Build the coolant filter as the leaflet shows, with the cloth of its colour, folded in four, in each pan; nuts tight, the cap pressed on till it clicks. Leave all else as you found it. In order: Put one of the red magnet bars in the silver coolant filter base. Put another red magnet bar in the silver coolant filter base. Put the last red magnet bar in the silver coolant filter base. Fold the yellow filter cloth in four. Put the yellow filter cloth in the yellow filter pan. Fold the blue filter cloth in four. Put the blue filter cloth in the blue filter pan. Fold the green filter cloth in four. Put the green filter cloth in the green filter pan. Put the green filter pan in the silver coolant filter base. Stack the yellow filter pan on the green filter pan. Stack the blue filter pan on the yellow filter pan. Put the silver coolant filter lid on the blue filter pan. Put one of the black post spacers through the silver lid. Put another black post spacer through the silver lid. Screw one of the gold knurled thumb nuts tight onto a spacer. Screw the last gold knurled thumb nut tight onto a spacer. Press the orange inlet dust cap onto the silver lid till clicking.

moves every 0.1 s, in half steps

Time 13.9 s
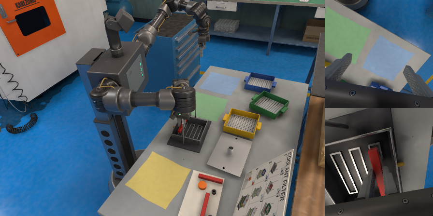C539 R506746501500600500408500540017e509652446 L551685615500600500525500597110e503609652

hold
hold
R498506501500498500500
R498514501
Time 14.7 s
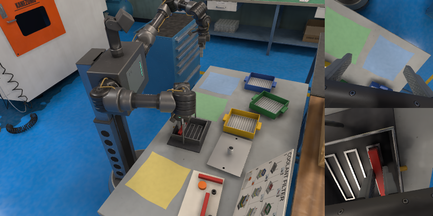C539 R506752501500600500408500539017e509657447 L551685614500600500525500597110e503609652

R499512498
R499514498
R499514498
hold
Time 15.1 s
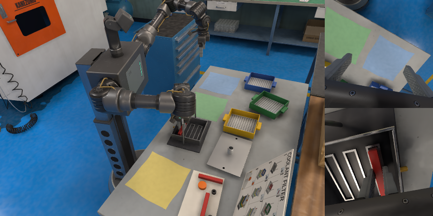C539 R506753501500600501408500538017e509657446 L550685615500600500525500597110e503609652

hold
R499508498
R499504498
R501500497
R501498497
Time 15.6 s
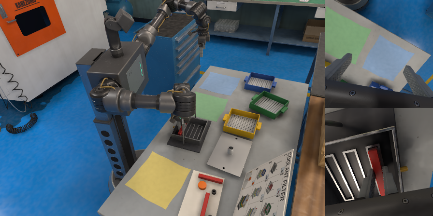C539 R506753501500600501408500538017e509657446 L551685615500600500525500597110e503609652

hold
hold
hold
R500500500
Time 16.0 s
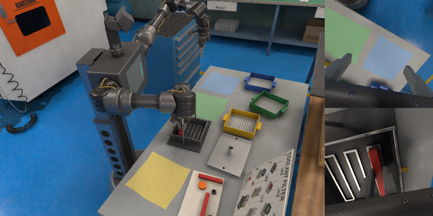C539 R506753501500600500408500539017e509657447 L551685615500600500525500597110e503609652

R500504500
R498506501
hold
hold
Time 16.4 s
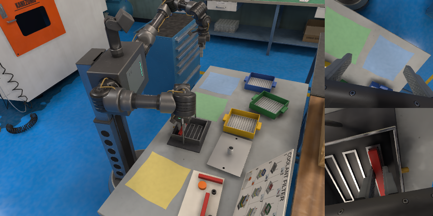C539 R506754501500600500408500539017e509658447 L551685614500600500525500597110e503609652

hold
R500502500
R500504500
R500504500
hold
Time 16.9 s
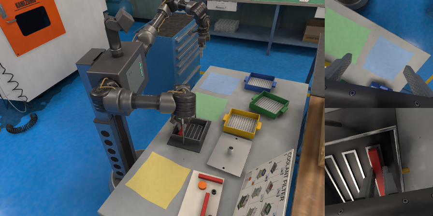C539 R506754501500600500408500539017e509658447 L551685614500600500525500597110e503609652

hold
R500502500498502501510
R500502500498502501509
hold
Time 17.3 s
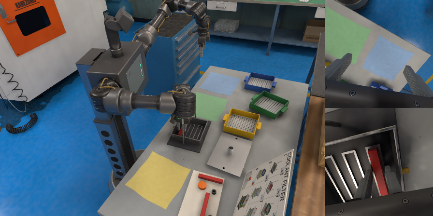C539 R506755501500600500408500539027e509659447 L551685614500600500525500597110e503609652

hold
hold
hold
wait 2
R499482498e502480499
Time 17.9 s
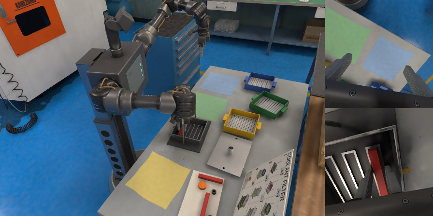C539 R506755501500600500408500539026e509659447 L551685615500600500525500597110e503609652

R499462498e501462496
R507444496
R520440491
R548446480
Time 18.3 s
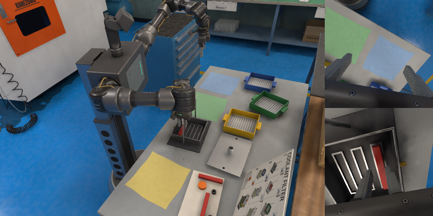C539 R507746501500600500408500539026e509650446 L551685615500600500525500597110e503609652

R574458470500500500503
R594472466
R602482465
R605488462
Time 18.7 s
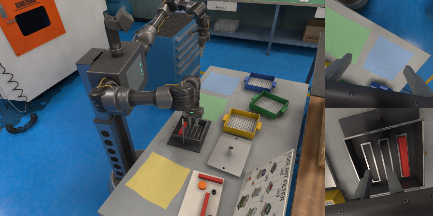C539 R523739495500600500408500539029e507644441 L551685614500600500525500597110e503609652

R604490458500500500503
R594494447
R582496434
R558496412
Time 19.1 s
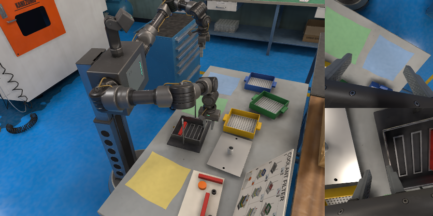C539 R546737483499600500408499539032e507644442 L551685615500600500525500597110e503609652

R532496397
R505496391
R488496390
R477496390e463486419
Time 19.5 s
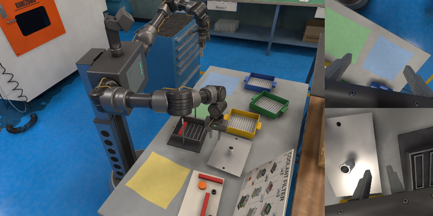C539 R549736461500600500408500539032e503642428 L551685614500600500525500597110e503609652

R473498391e457482419
R469498392
R468498395
R468498393
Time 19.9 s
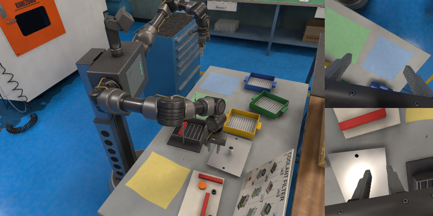C539 R543735439500600500408500539032e494640412 L551685615500600500525500597110e503609652

R468500393
R468502393
R470502394500498500500
R470506394
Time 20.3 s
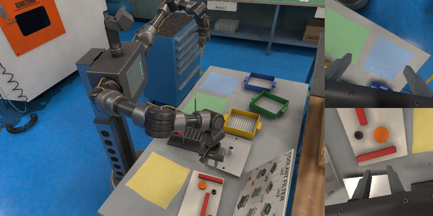C539 R537736416500600500408500539032e484639399 L551685614500600500525500597110e503609652

R468510395e453516452
R466516393498498501500e454520456
R466520393498496501500e455520460
R469524403500496500500
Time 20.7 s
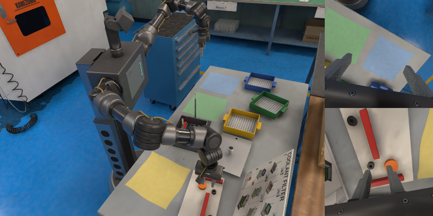C539 R530739394500600500407500537032e474643390 L551685614500600500525500597110e503609652

R469528411e471532474
R475536430500498500500e476536478
R482540451
R491542473
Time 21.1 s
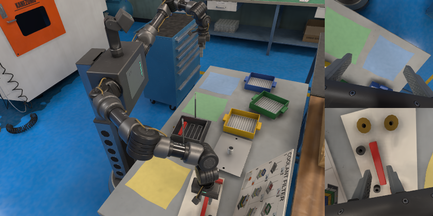C539 R525746379500600501407500535032e470649386 L551685614500600500525500597110e503609652

R497542490
R500536500
R501532502
R500520500
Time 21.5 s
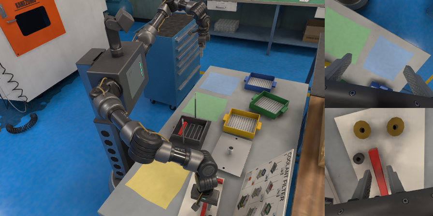C539 R524754378500600501407499536032e471654387 L551685615500600500525500597110e503609652

hold
hold
hold
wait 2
R500500500500498500468
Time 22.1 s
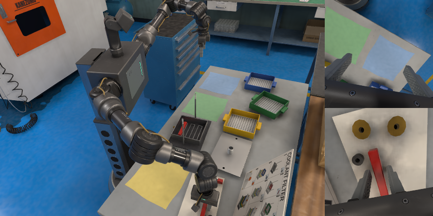C539 R524755378500600500407500536032e471655387 L551685614500600500525500597110e503609652

hold
hold
hold
hold
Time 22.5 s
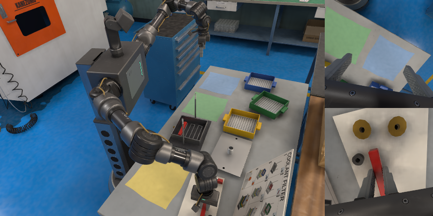C539 R524755378500600500406500535017e471655387 L551685614500600500525500597110e503609652

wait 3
R500482500
R501462502
R502442508
R506436517500502500500
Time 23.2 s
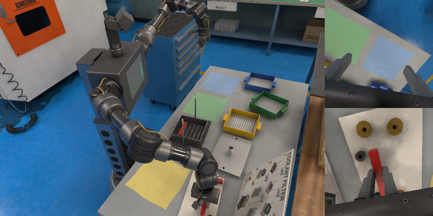C539 R524748378500600500406500535017e470651386 L551685614500600500525500597110e503609652

R515440546
R524454574500502500500
R531466595500502500500
R535474602500504500500
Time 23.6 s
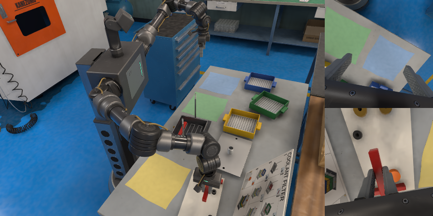C539 R529738392500600500407500536017e472645388 L551685614500600500525500597110e503609652

R533480603
R532482605
R531486608500502500500
R530490606
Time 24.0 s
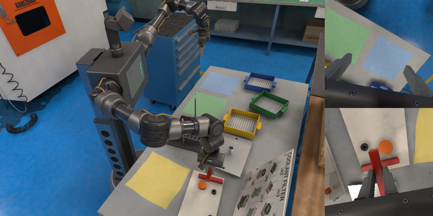C539 R535735411500600500407500538017e481643396 L551685614500600500525500597110e503609652

R529494608502502499500e548494552
R529494608
R528496607
R528498607
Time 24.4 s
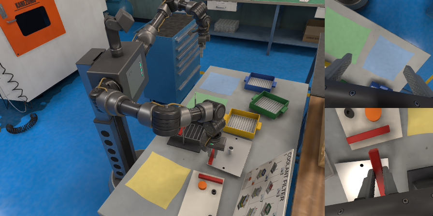C539 R541734433500600500408500539017e492643408 L551685614500600500525500597110e503609652

R528500607
R529500608
R527500609e546490590
R522500608e540486590
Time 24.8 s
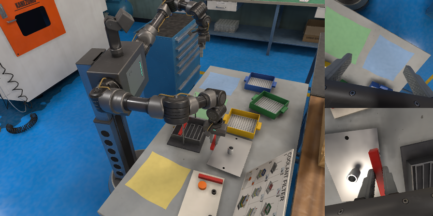C539 R547735458500600500408500539017e501643424 L551685614500600500525500597110e503609652

R514500609
R501502607
R478502595
R456504584
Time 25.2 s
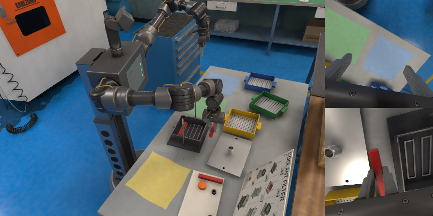C539 R548735480500600500408500539017e507644440 L551685615500600500525500597110e503609652

R436504563e503492516
R421506549e499486504
R415508536e498490501
R415512530
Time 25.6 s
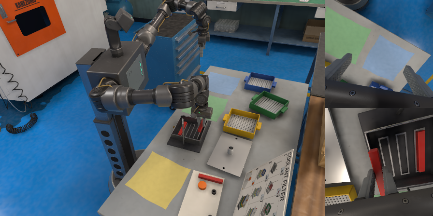C539 R535737490501600500408501539017e507642442 L551685615500600500525500597110e503609652

R419514524
R429518521
R452526513
R475534508
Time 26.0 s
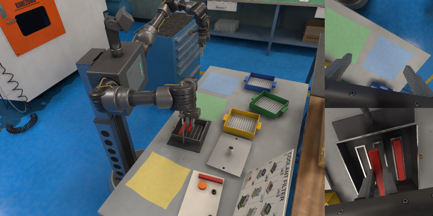C539 R518741496501600500408501539017e508645442 L551685614500600500525500597110e503609652

R490538503
R498540501
R501536497
R499530498
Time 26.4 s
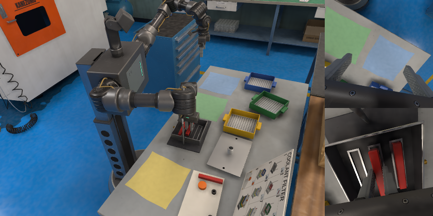C539 R517750496500600500408500539017e508652443 L551685614500600500525500597110e503609652

R498516501
R500506500
hold
R500498500
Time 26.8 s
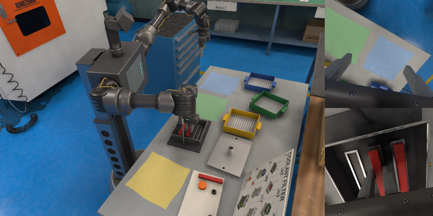C539 R517752496500600500408500539017e508654443 L551685614500600500525500597110e503609652

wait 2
R501500502
R501502502
R498504501
R498506501
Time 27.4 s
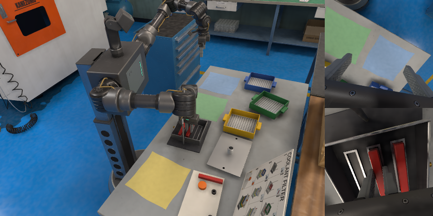C539 R517753496500600500408500539017e509654443 L551685615500600500525500597110e503609652

R500506500
R500506500
R500506500
hold
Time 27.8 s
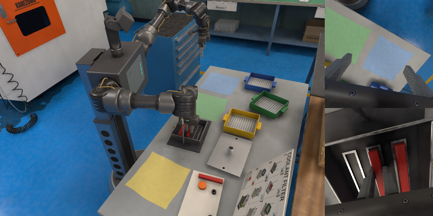C539 R517754496500600500408500539017e509656443 L551685614500600500525500597110e503609652

hold
hold
R497500499500500500510
R497500499500500500509
hold
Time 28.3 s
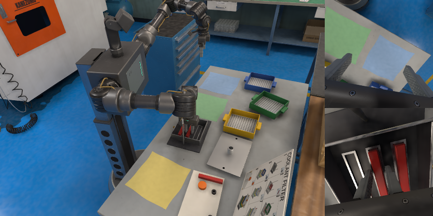C539 R517755496500600500408500539027e509656443 L551685615500600500525500597110e503609652

R500498500
hold
hold
R500500500
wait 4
R500482500
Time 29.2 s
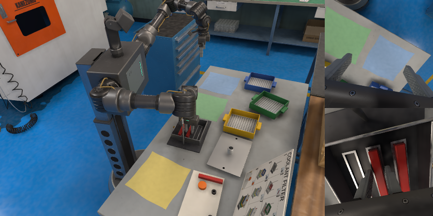C539 R517754496500600500408500539026e509656443 L551685615500600500525500597110e503609652

R502462499
R511444494
R526438490
R554444478
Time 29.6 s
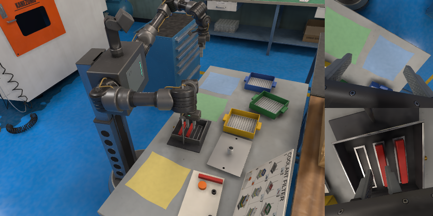C539 R521743495500600500408500539026e508648442 L551685615500600500525500597110e503609652

R580456468
R597472462500504500500
R602482459500506500500e501486510
R597490450500510500500e502490514
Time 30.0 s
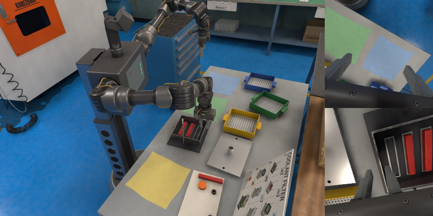C539 R541737487500600500409500542026e507643441 L551685614500600500525500597110e503609652

R589494438500514500500
R562498425499524498500
R534500417499534498500
R512502420500540500500
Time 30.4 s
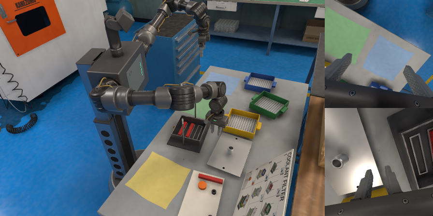C539 R552737471500600500419500558026e507643439 L551685615500600500525500597110e503609652

R499504427500540500500
R493504433500538500500
R490502436499538498500
R486502437499538498500
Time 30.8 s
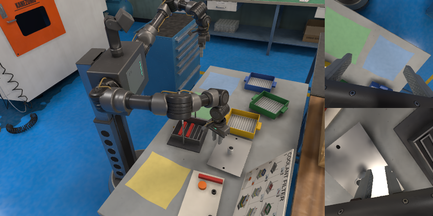C539 R551737458500600500438500579026e503645428 L551685615500600500525500597110e503609652

R484504438500540500500
R482504438500540500500
R481504441500538500500
R480504444498538501500
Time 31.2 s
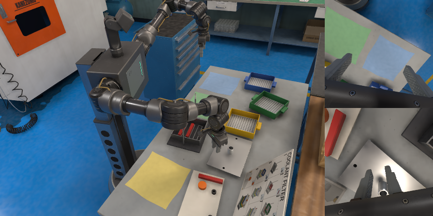C539 R547738445501600500463500593026e498647418 L551685614500600500525500597110e503609652

R480504444499538503500
R478506444500538500500
R475506443500538500500
R476508445500538500500e471490461
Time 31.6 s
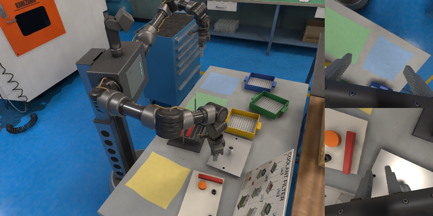C539 R543740433500600500490500599026e493649409 L551685614500600500525500597110e503609652

R476508445500538500500e472490465
R474508445500540500500e469498462
R475510447500538500500
R475514449500536500500
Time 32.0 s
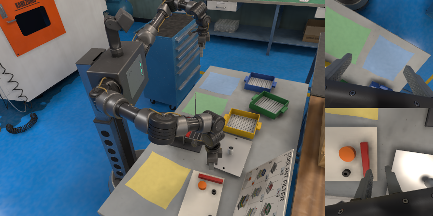C539 R538742422500600500518500598026e487648401 L551685615500600500525500597110e503609652

R477518455500532500500
R480522464500526500500
R485528473500520500500
R494534487
